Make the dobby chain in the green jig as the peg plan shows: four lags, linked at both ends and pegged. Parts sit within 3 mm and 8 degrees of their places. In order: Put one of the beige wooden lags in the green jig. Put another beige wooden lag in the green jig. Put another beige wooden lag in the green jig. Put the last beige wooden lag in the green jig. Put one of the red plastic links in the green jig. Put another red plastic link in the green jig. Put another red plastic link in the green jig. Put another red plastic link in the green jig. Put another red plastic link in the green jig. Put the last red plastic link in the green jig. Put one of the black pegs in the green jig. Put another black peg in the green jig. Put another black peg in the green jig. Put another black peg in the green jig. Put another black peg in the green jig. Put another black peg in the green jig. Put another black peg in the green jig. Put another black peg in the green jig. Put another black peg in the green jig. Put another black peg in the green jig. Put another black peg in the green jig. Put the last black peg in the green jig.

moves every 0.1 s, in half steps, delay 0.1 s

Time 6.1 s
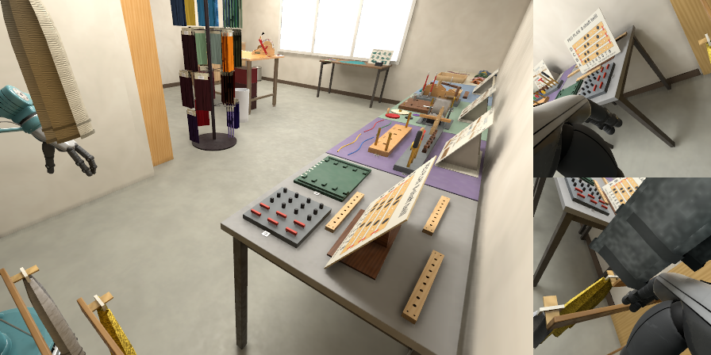C530 R354605336500600500600500498096t515488623i521606624m504606625e310578269 L359600422500600500400500502096t515512623i521394624m504394625e312578487

B455518485
B448521482
B445522481
B447521482
B451519483
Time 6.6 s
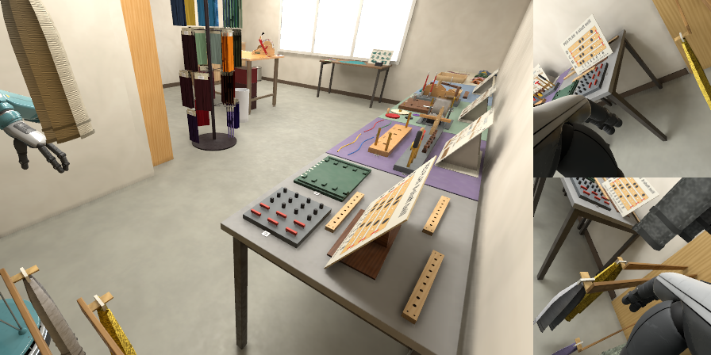C530 R324605340500600500600500492096t515488623i521606624m504606625e279578276 L334600426500600500400500508096t515512623i521394624m504394625e294578493

B459516486
B471511490
B484506494
hold
hold
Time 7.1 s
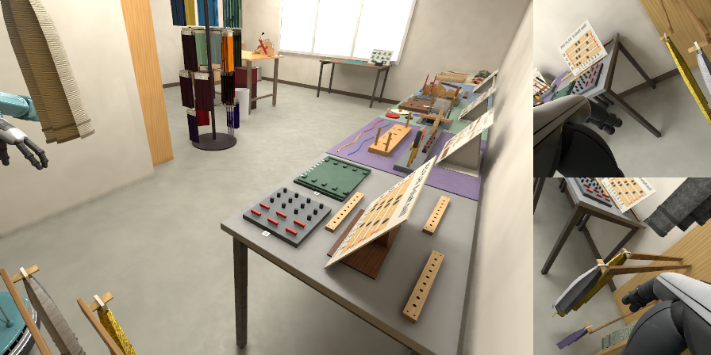C530 R306605344500600500599500488096t515488623i521606624m504606625e254578282 L319600430500600500401500512096t515512623i521394624m504394625e280578499

hold
hold
hold
hold
hold
B500501500
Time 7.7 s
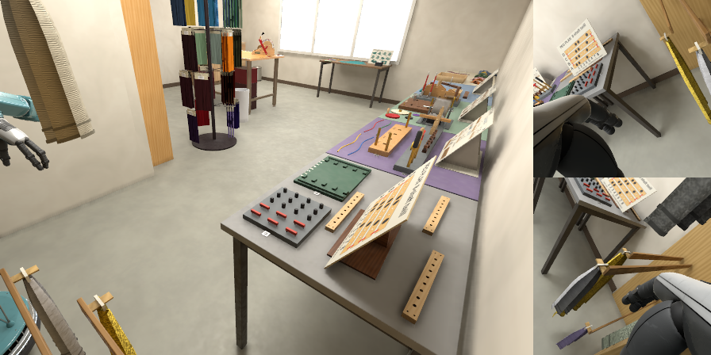C530 R307605344500600500599500488096t515488623i521606624m504606625e255578282 L320600429500600500401500512096t515512623i521394624m504394625e280578499

B502506498
B503514496
B504522494
B506529492
B508536489
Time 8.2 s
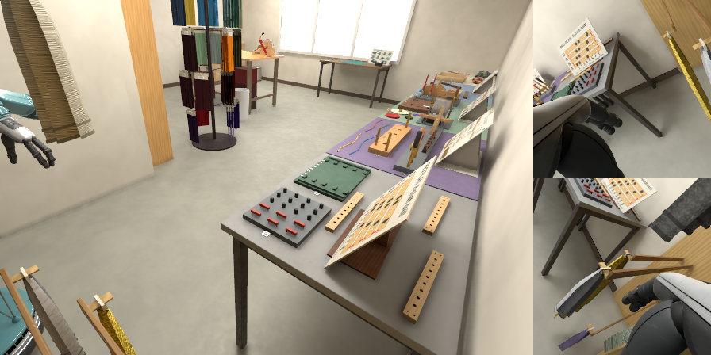C530 R308605351500600500599500486096t515488623i521606624m504606625e255578290 L323600436500600500401500514096t515512623i521394624m504394625e285578506

B510543487
B511548486
B512553485
B512558483
B513561482
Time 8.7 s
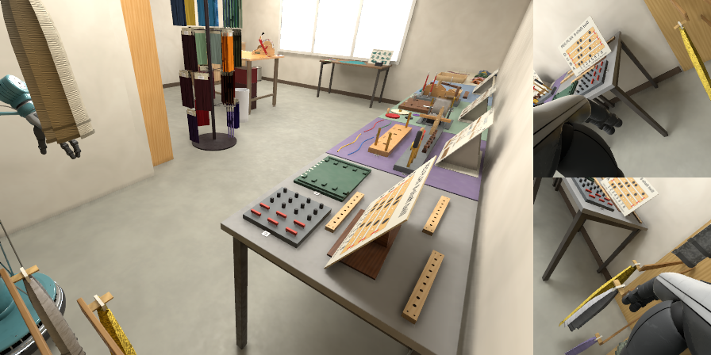C530 R315605368500600500598500481096t515488623i521606624m504606625e258578308 L334600453500600500402500519096t515512623i521394624m504394625e297578523

B514564481
B515567481
B516568480
B516568480
B515568480
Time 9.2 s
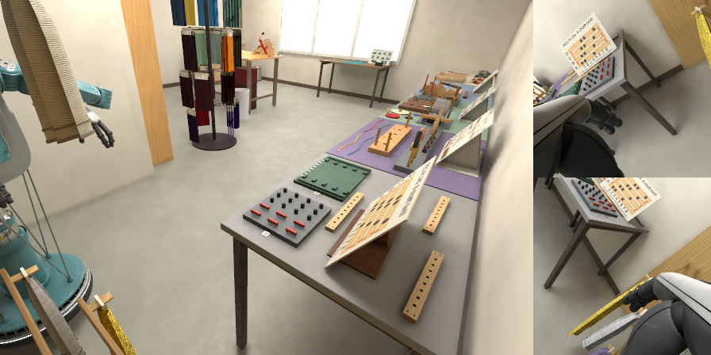C530 R327605398500600500596500473096t515488623i521606624m504606625e266578344 L353600480500600500404500527096t515512623i521394624m504394625e324578555

B515567481
B515564482
B514561482
B513558483
B512554484
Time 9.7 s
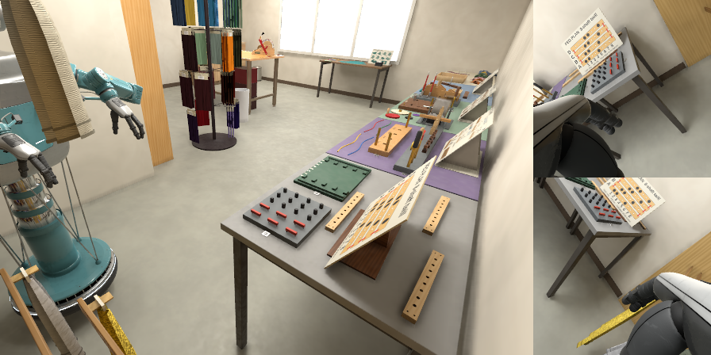C530 R338605420500600500594500467096t515488623i521606624m504606625e273578368 L369600501500600500406500533096t515512623i521394624m504394625e343578575

B510548486
B509542488
B508536490
B506529491
B504522493
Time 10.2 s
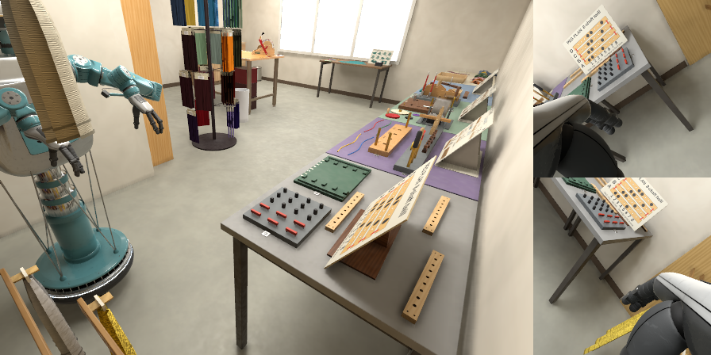C530 R347605437500600500593500463096t515488623i521606624m504606625e280578389 L382600516500600500407500538096t515512623i521394624m504394625e361578592

B503514496
B502507498
B501503499
B502504499
B505508497
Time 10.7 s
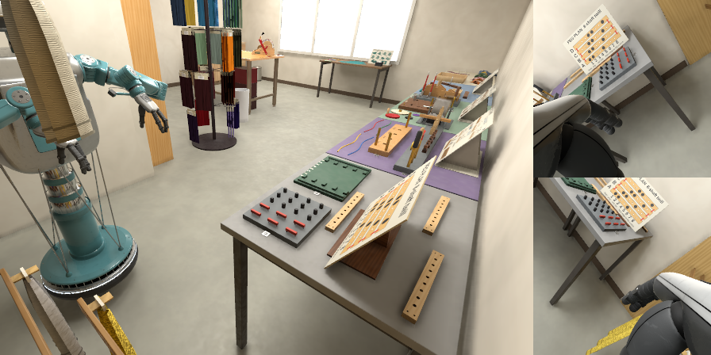C530 R349605440500600500592500461096t515488623i521606624m504606625e282578395 L385600519500600500408500539096t515512623i521394624m504394625e366578597

B507512495
B509516494
B512520493
B514524491
B516528489
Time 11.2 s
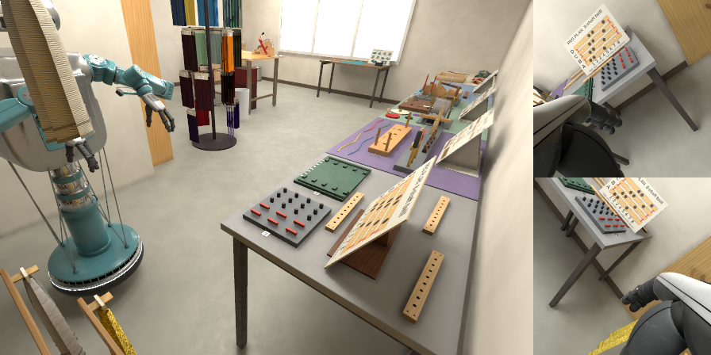C530 R356605445500600500591500459096t515488623i521606624m504606625e288578401 L394600522500600500409500541096t515512623i521394624m504394625e377578601

B517531488
B519534487
B522537486
B524540485
B525542484
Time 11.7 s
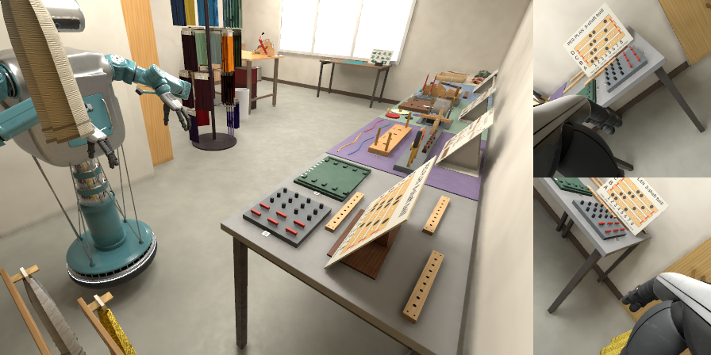C530 R368605452500600500589500455096t515488623i521606624m504606625e297578411 L410600528500600500411500545096t515512623i521394624m504394625e394578606

B527545483
B529548482
B530551480
B531553479
B532555479
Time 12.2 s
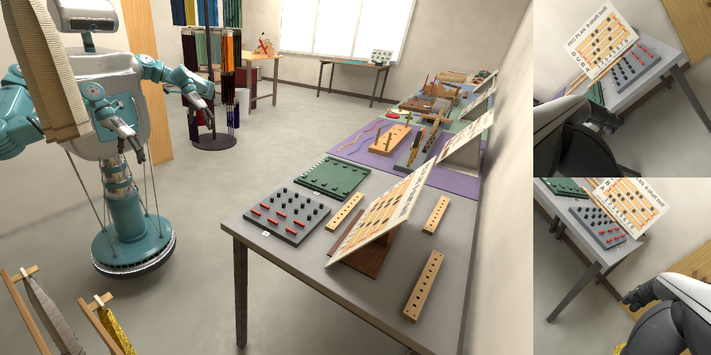C530 R388605463500600500586500449096t515488623i521606624m504606625e314578426 L435600536500600500414500551096t515512623i521394624m504394625e424578615

B534557479
B535559478
B536560477
B536561476
B537562476
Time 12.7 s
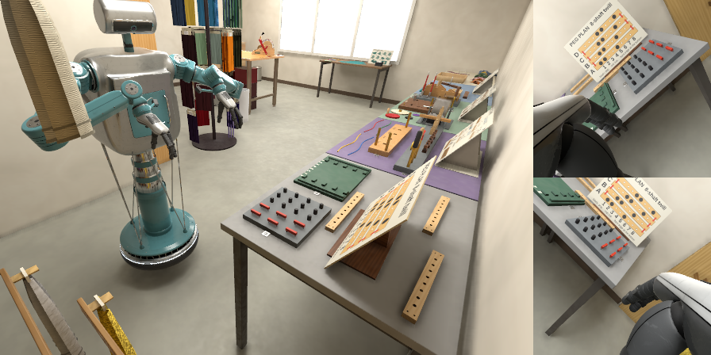C530 R413605474500600500581500442096t515488623i521606624m504606625e336578443 L466600543500600500419500559096t515512623i521394624m504394625e461578622

B538563476
B538563476
B538563476
B538564475
B538564475
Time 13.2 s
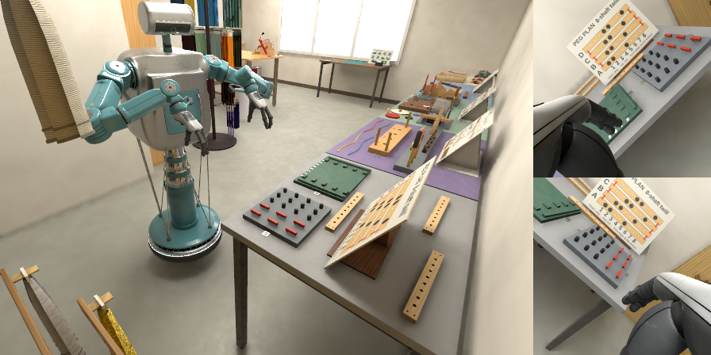C530 R444605484500600500575500434096t515488623i521606624m504606625e367578463 L504600547500600500425500567096t515512623i521394624m504394625e511578627

B538563476
B537562476
B537562476
B536561477
B535559478
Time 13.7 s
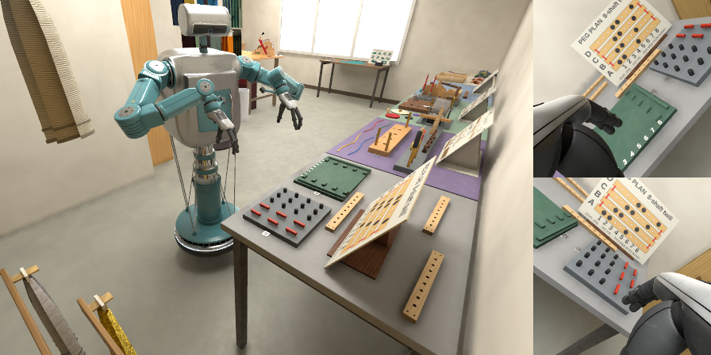C530 R470605490500600500569500428096t515488623i521606624m504606625e388578475 L535600548500600500431500573096t515512623i521394624m504394625e545578627

B534557478
B533556478
B532554479
B531552480
B530550481
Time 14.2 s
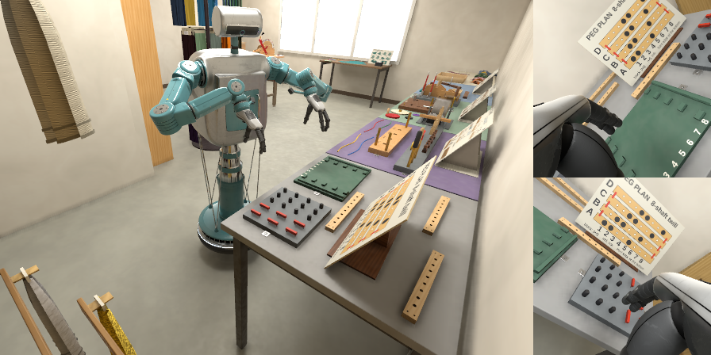C530 R499605494500600500562500422096t515488623i521606624m504606625e418578487 L569600546500600500438500579096t515512623i521394624m504394625e589578623

B528547482
B526545483
B524542484
B523539485
B521535487
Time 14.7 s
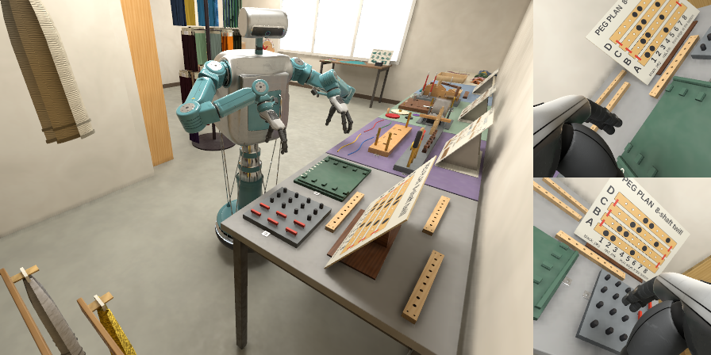C530 R519605496500600500557500418096t515488623i521606624m504606625e439578494 L592600542500600500443500582096t515512623i521394624m504394625e618578618

B519532488
B516529489
B514525490
B513522492
B511518493
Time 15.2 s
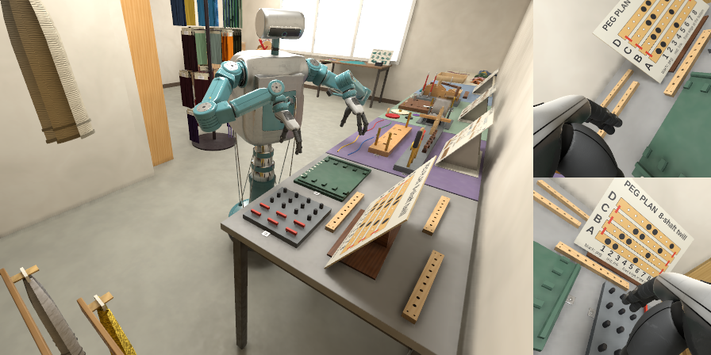C530 R532605496500600500554500416096t515488623i521606624m504606625e452578497 L607600539500600500447500585096t515512623i521394624m504394625e636578614

B508514495
B506510496
B504507497
hold
hold
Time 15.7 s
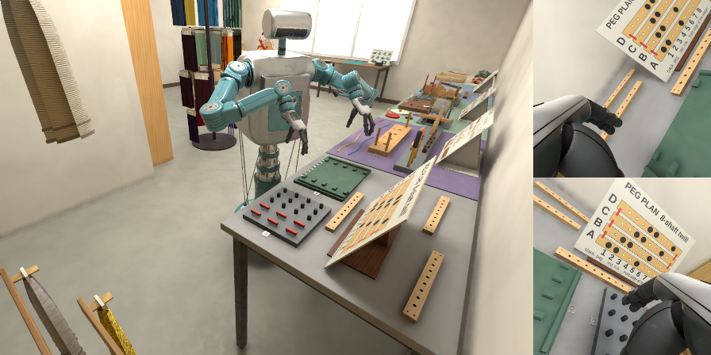C530 R537605496500600500552500415096t515488623i521606624m504606625e456578498 L612600538500600500448500585096t515512623i521394624m504394625e642578613

hold
hold
hold
hold
hold
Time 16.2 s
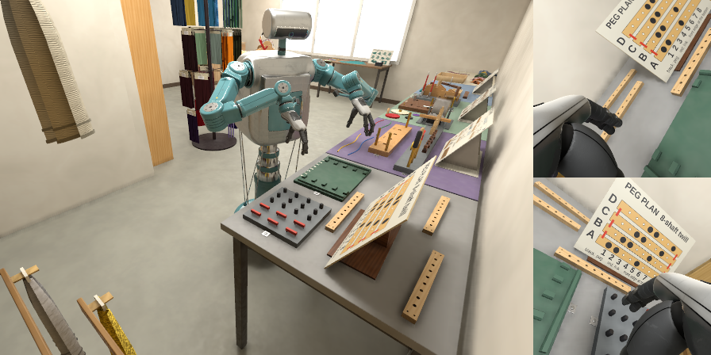C530 R536605496500600500552500415096t515488623i522605624m505606625e456578498 L612600538500600500448500585096t515512623i521394624m504394625e642578613

Ri501500500m501500500
Ri502500500
Ri502500500m502500500
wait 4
R509504494500498500500t500502501i501495501m500498500
R519512483498496502500t500507501i501489501m500492500
R537522466497492504500t500512501i500486501m500488500
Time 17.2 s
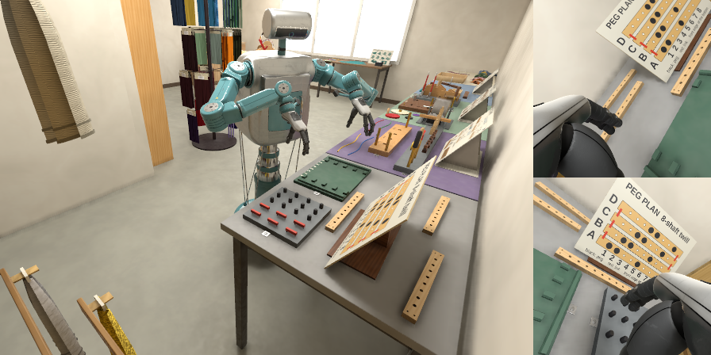C530 R538606495500600500553500415096t515489623i524602625m506605625e456579498 L612600538500600500448500585096t515512623i521394624m504394625e642578613

R553532453495490505500t500513501i500488500m500488500
R567540443493488505500i500489500m500488500
R572544438493486507500t500505499i500489500m500488500
R575546434493484507500t500503498i500489500m500488500
R577546433493484505500t500508499i500496500m500489500
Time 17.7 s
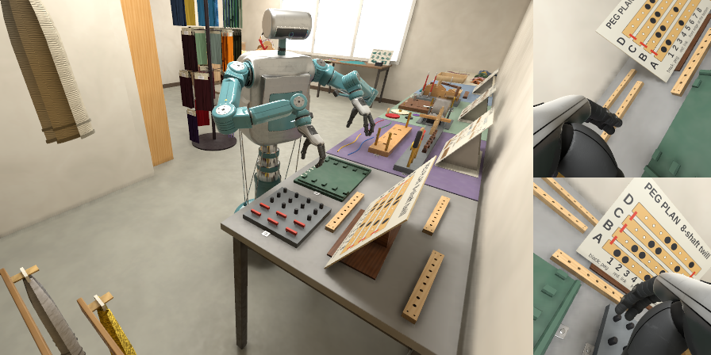C530 R555616479493600494563500422063t515504625i524580626m506584625e470580497 L612600538500600500448500585096t515512623i521394624m504394625e642578613

R577546433493484505500t500510500i500496500m500495500
R577544434491484506500t500506500i500499500m500499500
R575546434491484506500t500508500i500493499m500495499
R575546434493484505500t500501500i500499500m500498500
R570544439493486505500t500501500i500499500m500499500e590482522
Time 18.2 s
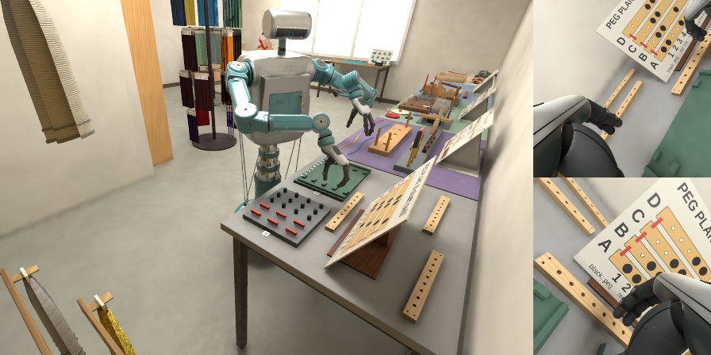C530 R573628462488599488573501431046t515515624i524575625m506576625e487579499 L612600538500600500448500585096t515512623i521394624m504394625e642578613

R562536446493488503500t501514498i499495499m500494499e589472526
R546524461494490501500t500502500i500501500m501500500e573478525
R527514474494494501500m500501500
R512508488t499495501
hold
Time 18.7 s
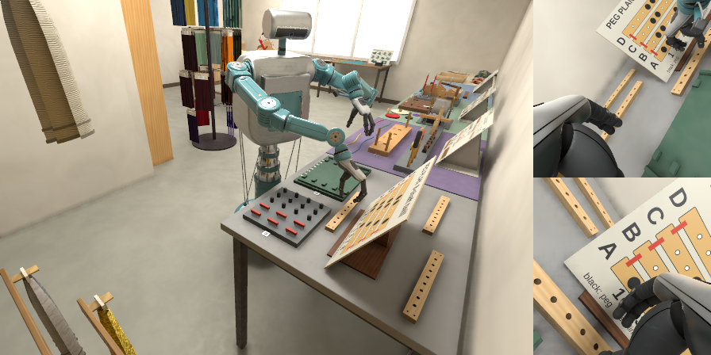C530 R585635451486597483578501438043t515518624i524576625m506576625e508574506 L612600538500600500448500585096t515512623i521394624m504394625e642578613

hold
hold
R500526500
R502550500502500498500
R502556500
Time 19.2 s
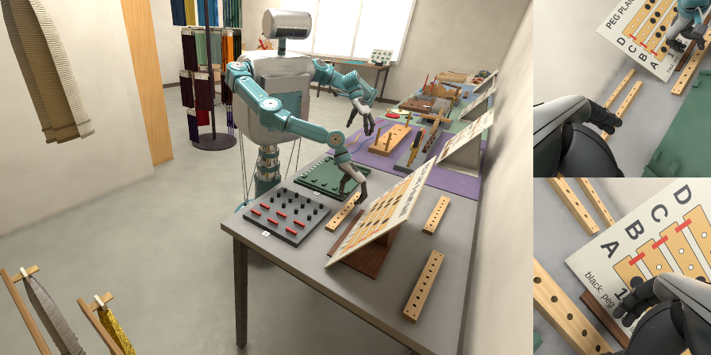C530 R585638451486598483578500438044t515517625i524576625m506576625e509575506 L612600538500600500448500585096t515512623i521394624m504394625e642578613

R500546500
R500534500
R500526500
R500514500
hold
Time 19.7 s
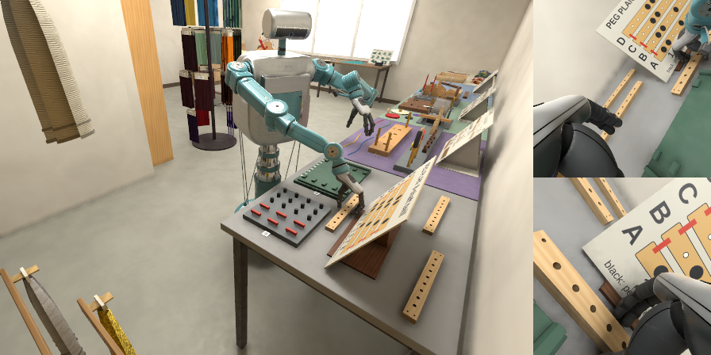C530 R585649451487598484578500438044t515517625i524576625m506576625e515579512 L612600538500600500448500585096t515512623i521394624m504394625e642578613

hold
Rt500505500i500497500m500498500
Rt500507500i500495500m500496500
Rt500507500i500495500m500496500
Rt500506499i500495500m500496500
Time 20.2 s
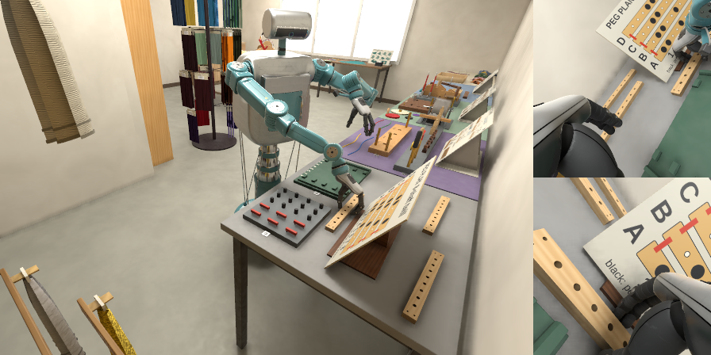C530 R585649451487598483578500438036t515522625i524573625m506573625e516579513 L612600538500600500448500585096t515512623i521394624m504394625e642578613

Rt500505500i500495500m500496500
Rt500505500i500495500m500496500
Rt500499500i500499500m500496500
Rt500506498i500497499m500498499
Rt501513496i499494498m500496498
Rt502519495i499492498m500494498
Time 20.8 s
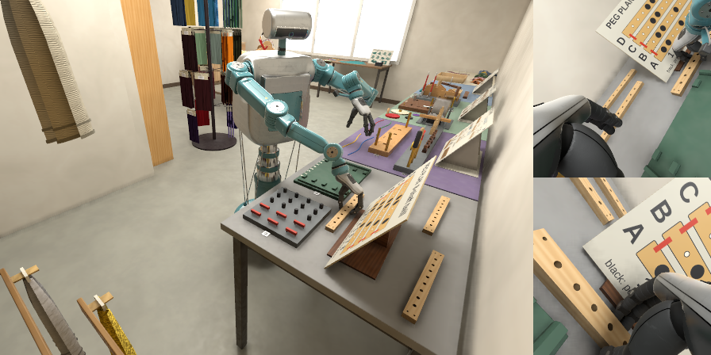C530 R585649451487598483578500438028t515526624i524569625m506569625e516579513 L612600538500600500448500585096t515512623i521394624m504394625e642578613

R502498500t502517495m500493498
R502488500i499491498
R500474500t501516496
R498452500
R498438500
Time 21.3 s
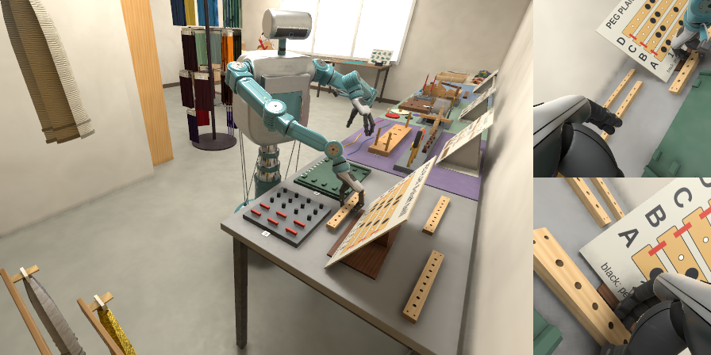C530 R585643451487598483578500438027t515527624i524569625m506569625e512577509 L612600538500600500448500585096t515512623i521394624m504394625e642578613

R500446500
R500464500
R500482500
hold
hold
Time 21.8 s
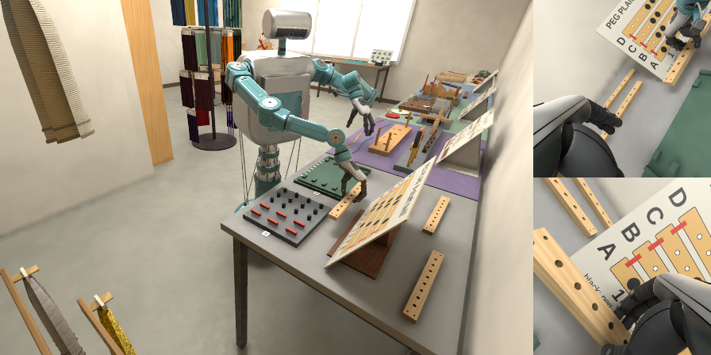C530 R585635451487598483578500438027t515527624i524569625m506569625e508574505 L612600538500600500448500585096t515512623i521394624m504394625e642578613

hold
R500500512
R497498526
R492498547
R488498569
R484498589500500500500
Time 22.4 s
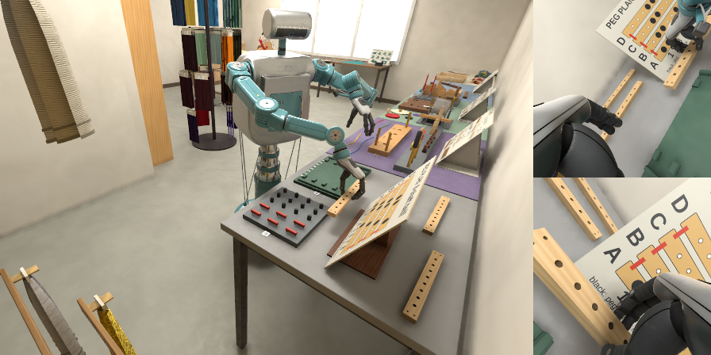C530 R585634457487598483578500438027t515527624i524569625m506569625e504575503 L612600538500600500448500585096t515512623i521394624m504394625e642578613

R484496599
R484496603500500500500
R485496605
R485498605
R485498605
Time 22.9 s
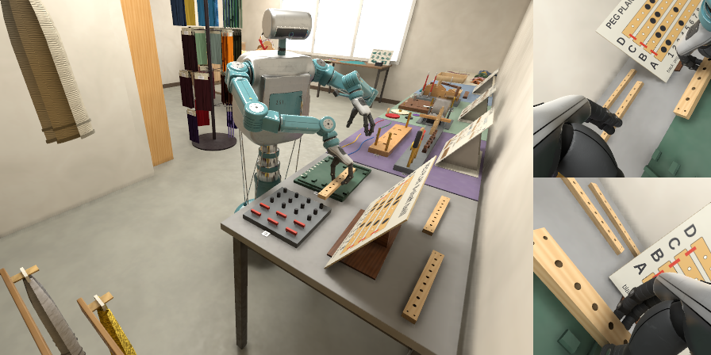C530 R581633482488598482578498438027t515527624i524569625m506569625e494578500 L612600538500600500448500585096t515512623i521394624m504394625e642578613

R483496605500500500500
R483496605
R485498605
R488498603e532504516
R488498591e534492512
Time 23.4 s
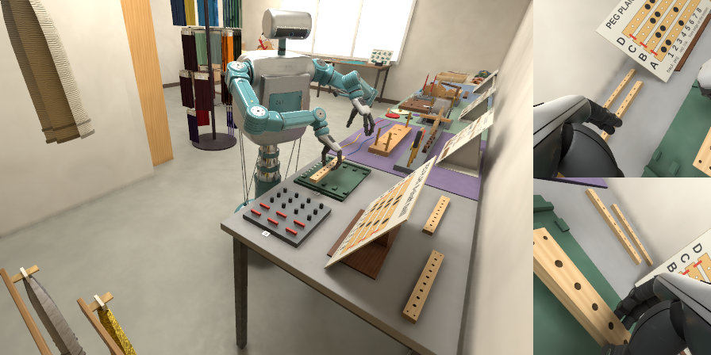C530 R576633513488598482578498438027t515527624i524569625m506569625e498582504 L612600538500600500448500585096t515512623i521394624m504394625e642578613

R489500575e535484508
R493516552e525494509
R497532528
R498536512t503516496m500492497
R499528504
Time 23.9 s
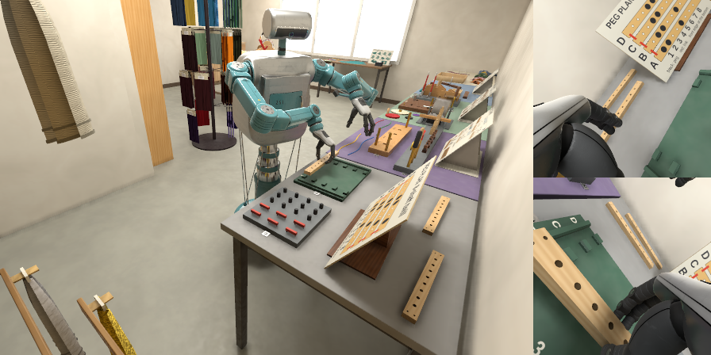C530 R574636527488598482578498438027t515527624i524569625m506569625e503581506 L612600538500600500448500585096t515512623i521394624m504394625e642578613

R500516502
hold
hold
hold
R500502498
R501506496500498500500
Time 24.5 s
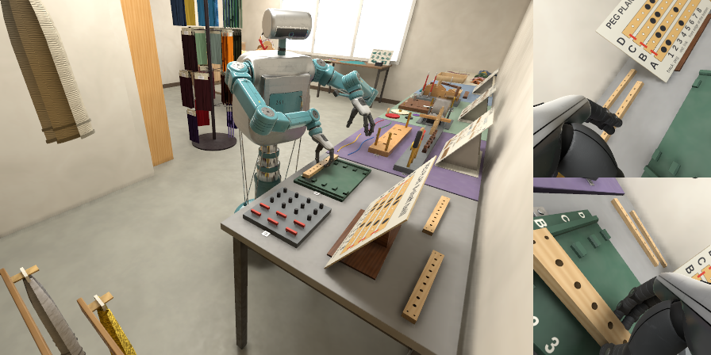C530 R574640528488598482578499438027t516527624i524569625m507569625e503583507 L612600538500600500448500585096t515512623i521394624m504394625e642578613

R499510496500496500500
R498510498
R500510500
R500512500t500516496m499493498
R500512500
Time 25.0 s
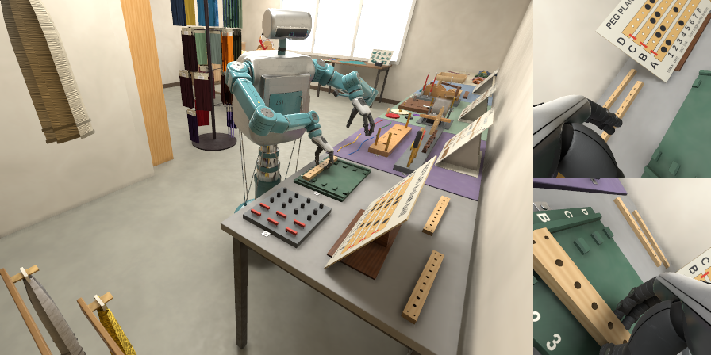C530 R574643527488598482579499439027t516527624i524569625m507569625e502584506 L612600538500600500448500585096t515512623i521394624m504394625e642578613

R500512500
R500510500
R500510500
hold
R500498500
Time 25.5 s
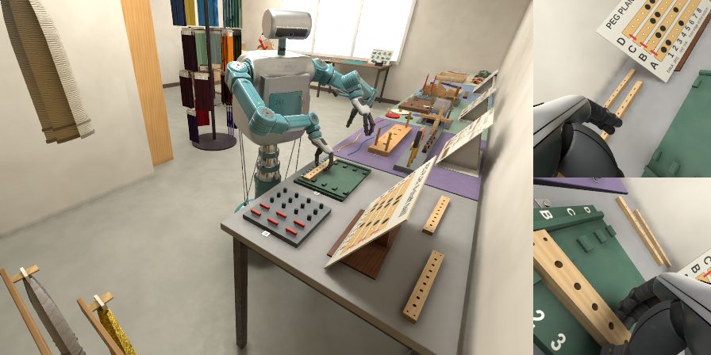C530 R574644527489598482579498439027t515527624i524569625m506569625e502585507 L612600538500600500448500585096t515512623i521394624m504394625e642578613

hold
hold
hold
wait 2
R498502500502500498500
R498508500505500497500
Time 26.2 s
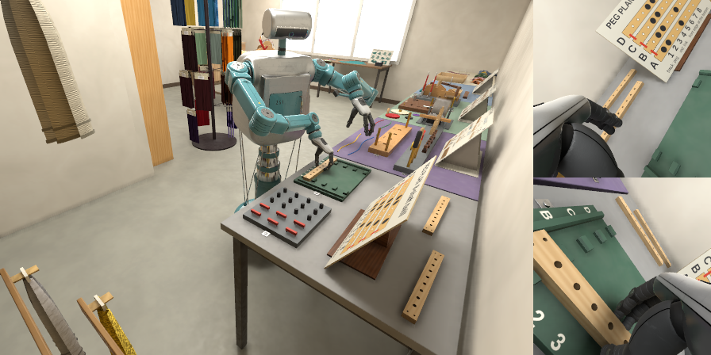C530 R574644527488598482579499439027t515527624i524569625m506569625e502585507 L612600538500600500448500585096t515512623i521394624m504394625e642578613

R500510500505500497500
hold
R500498498498500502500
R500494498
hold
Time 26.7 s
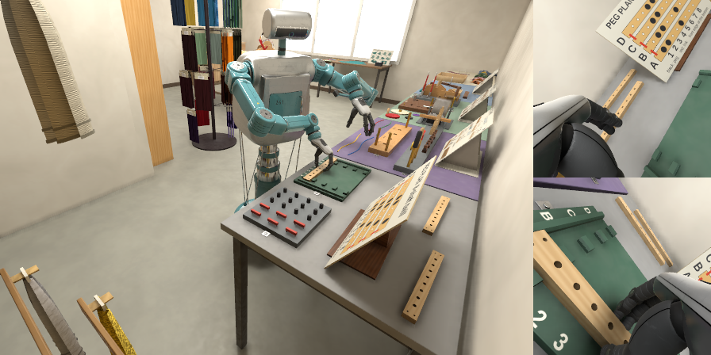C530 R574645527490598484579499439027t515527624i524569625m506569625e501585507 L612600538500600500448500585096t515512623i521394624m504394625e642578613

hold
hold
hold
R498490500498500502500
R498480500
R500476500500500502500
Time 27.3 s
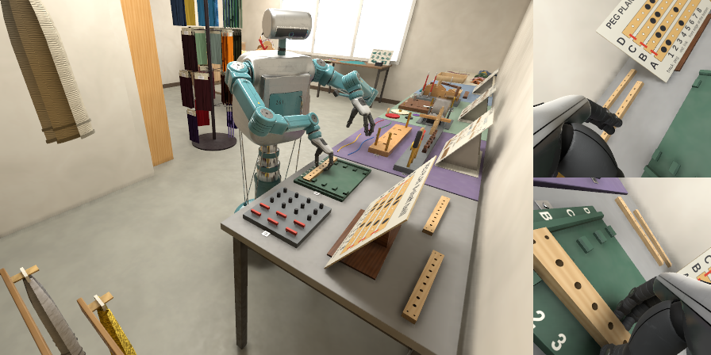C530 R574644527489598483579498439027t516527624i524569625m506569625e502584507 L612600538500600500448500585096t515512623i521394624m504394625e642578613

R500478500500498502500
hold
R502496502500500502500
hold
R500498500
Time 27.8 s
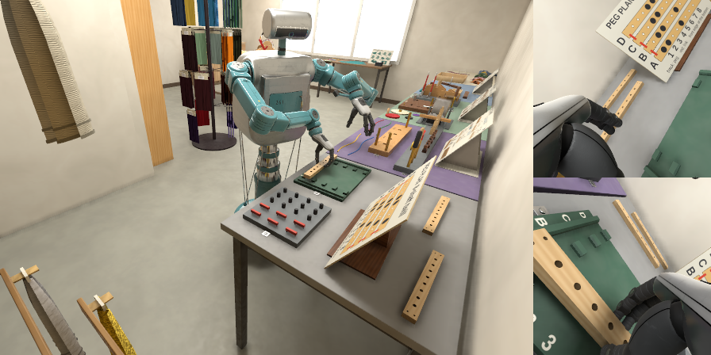C530 R574640528487598482580499440027t515527624i524569625m506569625e503582506 L612600538500600500448500585096t515512623i521394624m504394625e642578613

R500500500
R500504500500502498500
R502510502
R500512500500504498500
R500510500
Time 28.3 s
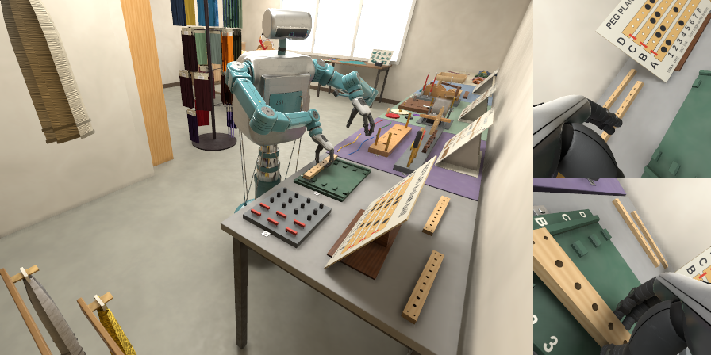C530 R574641528488598483579499439027t515527624i524569625m506569625e503583506 L612600538500600500448500585096t515512623i521394624m504394625e642578613

R500510500
R500510500
R500512500
R500512500
R500512500
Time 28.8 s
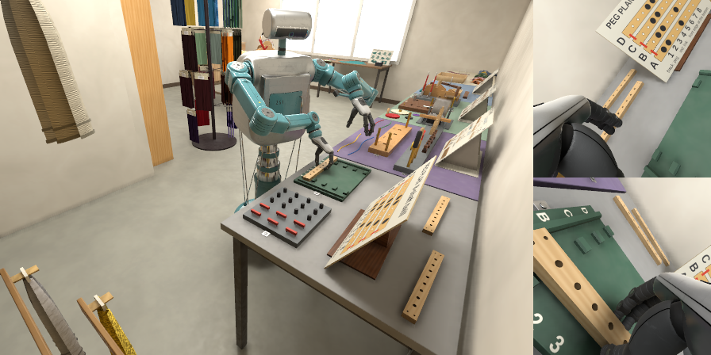C530 R574644528488598483578498438027t515527624i524569625m506569625e503584507 L612600538500600500448500585096t515512623i521394624m504394625e642578613

hold
hold
hold
hold
Li501500500m501500500
Li502500500
Li502500500m502500500
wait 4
R500502500t502513496i499494498m500494498
Rt501505499i500498500m500498500
Rt500499500i500501500m500501500
Rt500499500i500501500m500501500
